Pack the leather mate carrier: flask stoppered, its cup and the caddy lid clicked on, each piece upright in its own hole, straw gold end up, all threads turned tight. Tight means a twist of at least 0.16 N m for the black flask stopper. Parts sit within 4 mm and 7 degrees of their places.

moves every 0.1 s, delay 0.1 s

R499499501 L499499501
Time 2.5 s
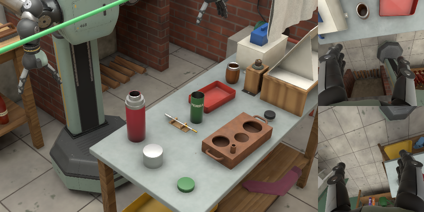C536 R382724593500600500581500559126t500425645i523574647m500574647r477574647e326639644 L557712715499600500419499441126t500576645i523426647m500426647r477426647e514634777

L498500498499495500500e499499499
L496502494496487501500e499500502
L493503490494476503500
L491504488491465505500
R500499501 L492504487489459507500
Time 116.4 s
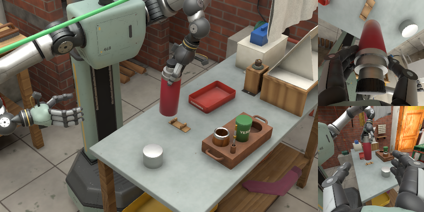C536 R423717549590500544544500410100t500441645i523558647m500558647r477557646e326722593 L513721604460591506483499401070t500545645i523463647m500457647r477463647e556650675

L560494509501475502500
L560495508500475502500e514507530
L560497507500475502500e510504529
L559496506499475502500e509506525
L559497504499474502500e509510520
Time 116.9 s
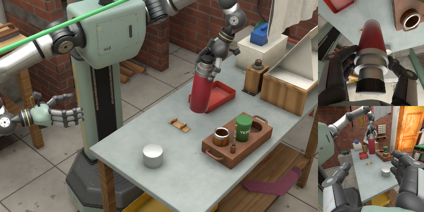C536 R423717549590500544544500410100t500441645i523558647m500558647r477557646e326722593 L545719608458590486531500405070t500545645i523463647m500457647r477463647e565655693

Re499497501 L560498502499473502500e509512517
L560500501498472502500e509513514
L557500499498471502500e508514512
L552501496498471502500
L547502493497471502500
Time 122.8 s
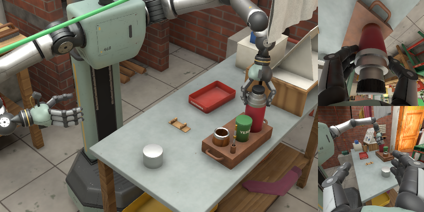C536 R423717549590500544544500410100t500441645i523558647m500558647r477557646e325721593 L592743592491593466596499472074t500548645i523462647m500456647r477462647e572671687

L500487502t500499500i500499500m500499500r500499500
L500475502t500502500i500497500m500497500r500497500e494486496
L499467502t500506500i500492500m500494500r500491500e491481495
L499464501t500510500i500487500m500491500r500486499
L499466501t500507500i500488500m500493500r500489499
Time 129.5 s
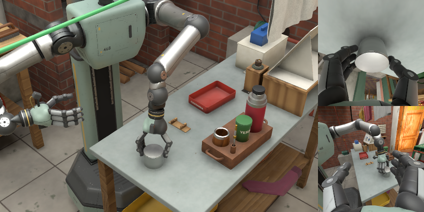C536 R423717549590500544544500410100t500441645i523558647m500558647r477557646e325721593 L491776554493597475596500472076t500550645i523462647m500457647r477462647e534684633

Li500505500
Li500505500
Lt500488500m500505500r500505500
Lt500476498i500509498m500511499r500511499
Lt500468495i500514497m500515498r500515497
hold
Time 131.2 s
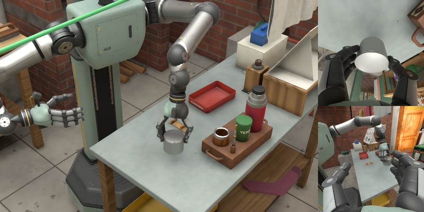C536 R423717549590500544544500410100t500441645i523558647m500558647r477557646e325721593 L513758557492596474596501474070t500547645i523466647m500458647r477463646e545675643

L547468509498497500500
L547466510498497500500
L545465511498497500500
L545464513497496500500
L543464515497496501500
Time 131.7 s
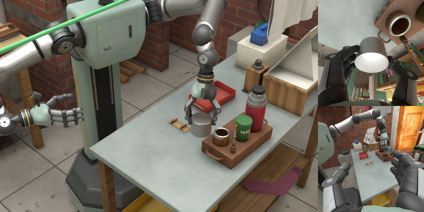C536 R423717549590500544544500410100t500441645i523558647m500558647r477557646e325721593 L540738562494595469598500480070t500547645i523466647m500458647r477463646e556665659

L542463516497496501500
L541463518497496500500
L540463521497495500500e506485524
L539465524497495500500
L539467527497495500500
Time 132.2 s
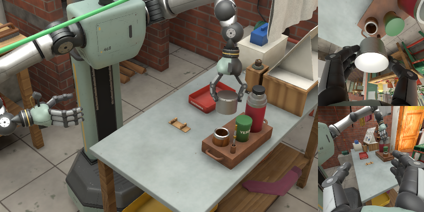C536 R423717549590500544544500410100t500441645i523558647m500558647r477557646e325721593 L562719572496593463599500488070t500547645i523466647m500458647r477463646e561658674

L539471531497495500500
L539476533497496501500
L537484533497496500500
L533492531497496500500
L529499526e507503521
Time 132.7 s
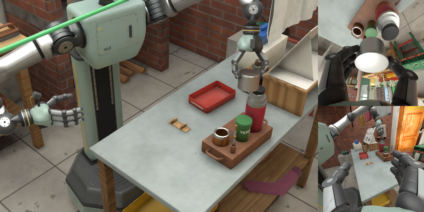C536 R423717549590500544544500410100t500441645i523558647m500558647r477557646e325721593 L582708589498590457600500496070t500547645i523466647m500458647r477463646e566657691

L524502520499499500500
L516503512
L510503507500499499500
L506502504
L503500503
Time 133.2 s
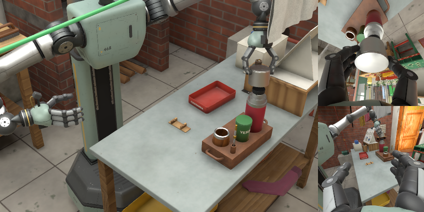C536 R423717549590500544544500410100t500441645i523558647m500558647r477557646e325721593 L591710594499590456600500498070t500547645i523466647m500458647r477463646e568659696

hold
hold
L500500502
hold
hold
L500499501
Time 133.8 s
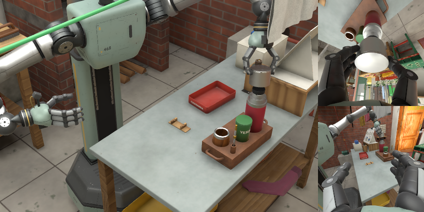C536 R423717549590500544544500410100t500441645i523558647m500558647r477557646e325721593 L591710595500590456600500498070t500547645i523466647m500458647r477463646e568659696

hold
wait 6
L499507501500500501500
L500514501
L501518502
L500519502
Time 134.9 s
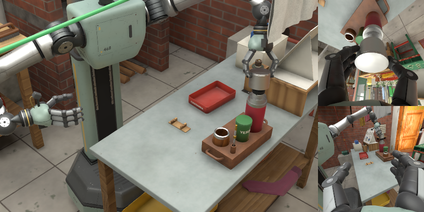C536 R423717549590500544544500410100t500441645i523558647m500558647r477557646e325721593 L591714594499590457600500498070t500547645i523466647m500458647r477463646e569661696

L500519501499500501500
L500516501
L500512502
L500508502
L500503500
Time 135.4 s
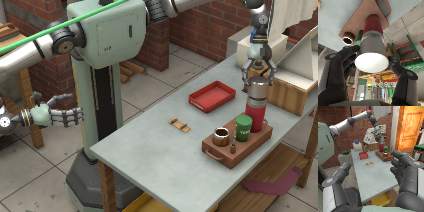C536 R423717549590500544544500410100t500441645i523558647m500558647r477557646e325721593 L591723595498590456600501498070t500547645i523466647m500458647r477463646e572666698

L500501499
L499500499
L499500499
L499501499
L500502500500500500500
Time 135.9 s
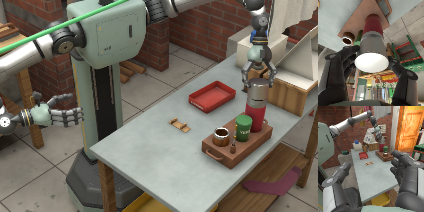C536 R423717549590500544544500410100t500441645i523558647m500558647r477557646e325721593 L591724594498590456600501498070t500547645i523466647m500458647r477463646e572666697

L500502499504500500500
L500501497508500500500
L499501495510500499500
L499501496510500499500
L499502498508500500500
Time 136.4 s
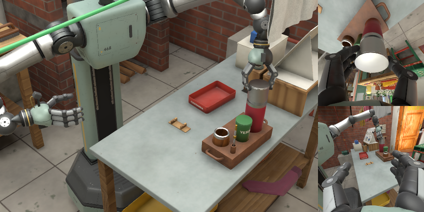C536 R423717549590500544544500410100t500441645i523558647m500558647r477557646e325721593 L591725592499594467600501498070t500547645i523466647m500458647r477463646e569663688

L499503500505500500500
L500503501
L500501502501500500500
L500499502
hold
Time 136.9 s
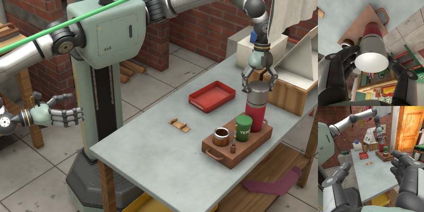C536 R423717549590500544544500410100t500441645i523558647m500558647r477557646e325721593 L591727592498597474600501498070t500547645i523466647m500458647r477463646e565662680

L500500501
L500502501
L499504502
L499505502
L500506502
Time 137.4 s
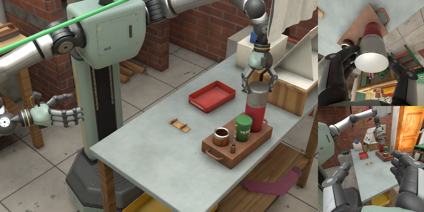C536 R423717549590500544544500410100t500441645i523558647m500558647r477557646e325721593 L591727591499597474600501498070t500547645i523466647m500458647r477463646e565662680

L500508501
L500509501
L500509501
hold
hold
L500502501e498498498
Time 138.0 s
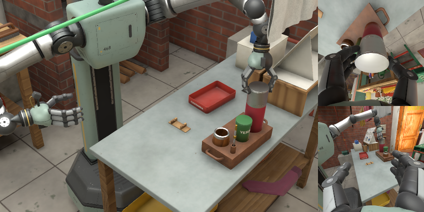C536 R422717549590500544544500410100t500441645i523558647m500558647r477557646e325721593 L591728591499596473600501498070t500547645i523466646m500459646r477463646e566662680

L500496501e496494497
L500491501e495493497
L499486502e494491498
L499486502e494491498
L498490502e496494498
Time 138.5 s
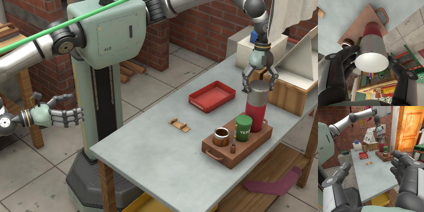C536 R423717549590500544544500410100t500441645i523558647m500558647r477557646e325721593 L591725591498597474600501498070t500547645i523466647m500459646r477463646e564659680

L499494502e498498498
Le498499498
hold
hold
L500503502
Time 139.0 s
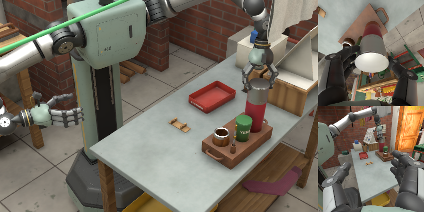C536 R423717549590500544544500410100t500441645i523558647m500558647r477557646e325721593 L591724591499597474600501498070t500547645i523466647m500459647r477463646e563657680

L500509502
L500510502
L500507502
L499502502
L499501502
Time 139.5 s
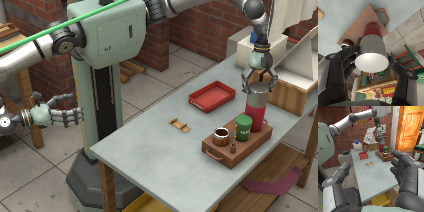C536 R423717549590500544544500410100t500441645i523558647m500558647r477557646e325721593 L591728592499597474600501498070t500547645i523466647m500459646r477463646e564659680

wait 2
L500501501t500485499i500508499m500508500r500508500
Lt500501500i500501500m500500501r500500501
L500500501i500499500m500499500r500499500
L500498501
L500490501t500499500i500499500m500499499r500499499
L499480502t500501500i500499500m500499500r500499500
L495469508t500504500i500495500m500495500r500495500
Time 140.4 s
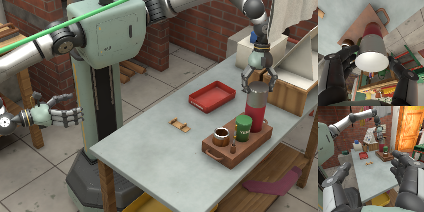C536 R423717549590500544544500410100t500441645i523558647m500558647r477557646e325721593 L591725591498597474600501498075t500549645i523463647m500457646r477461646e563658680

L488464516t500508500i500487500m500492500r500488500e491478512
L477470529i500485500e497478531
L468481539t500504500r500492500e503486545
L466486543t500500501e502489548
L468488540500501501500t500498500e500492542
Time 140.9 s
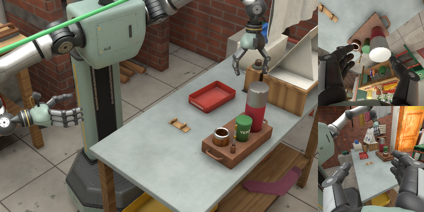C536 R422717549590500544544500410100t500441645i523558647m500558647r477557646e325721593 L582712602499597474600501498089t500556645i523450647m500449647r477450647e562650693

L475491530
L483495520t500498500
L492498511
hold
hold
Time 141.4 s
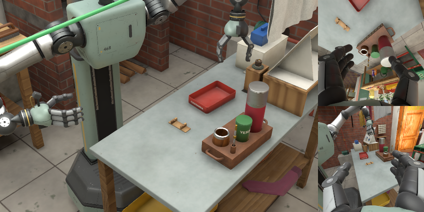C536 R423717549590500544544500410100t500441645i523558647m500558647r477557646e325721593 L570708616499596474600501498087t500554645i523448647m500449646r477449647e562648709

hold
hold
hold
hold
hold
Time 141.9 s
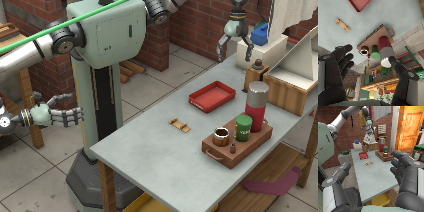C536 R423717549590500544544500410100t500441645i523558647m500558647r477557646e325721593 L570708616498597474600501498087t500553645i523448647m500449646r477449647e562648709

hold
hold
hold
hold
hold
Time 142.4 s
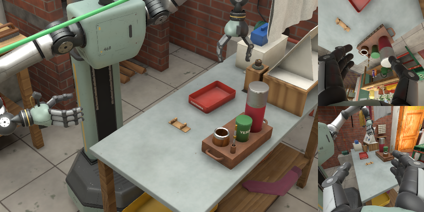C536 R423717549590500544544500410100t500441645i523558647m500558647r477557646e325721593 L570708616498597474600501498087t500553645i523448647m500449646r477449647e562648709

done
